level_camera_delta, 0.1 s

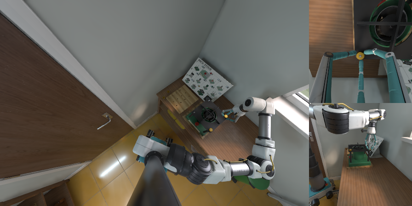R 612 938 250, 0 100 0, -14 0 99, 31, tips 0 -21 198, 19 9 198, -18 14 199. Base. Camera 1137, -1 93 37, 100 1 0

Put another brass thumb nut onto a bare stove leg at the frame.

R500495500500500500505t500497502i502502501m498499500 B500500500
